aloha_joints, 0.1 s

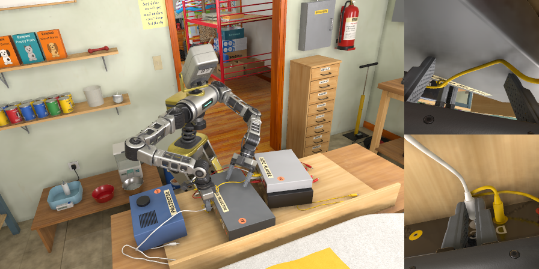R joints 85 92 -102 112 -95 72 153, 329 -436 57, 3 3 -100, -73 69 0, 11. L joints 67 -13 -78 63 -95 58 -35, 392 -267 99, -13 -66 -74, 98 -20 0, 88. Torso joints 398. Base. Camera 841 -1186 897, -49 74 -47, 86 51 -10
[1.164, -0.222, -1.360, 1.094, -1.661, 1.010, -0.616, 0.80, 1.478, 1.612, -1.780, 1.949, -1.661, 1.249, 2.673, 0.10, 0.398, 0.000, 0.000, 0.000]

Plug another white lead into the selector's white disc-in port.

[1.156, -0.233, -1.373, 1.064, -1.668, 1.010, -0.630, 0.80, 1.471, 1.587, -1.782, 1.936, -1.662, 1.240, 2.685, 0.00, 0.397, 0.000, 0.000, 0.000]
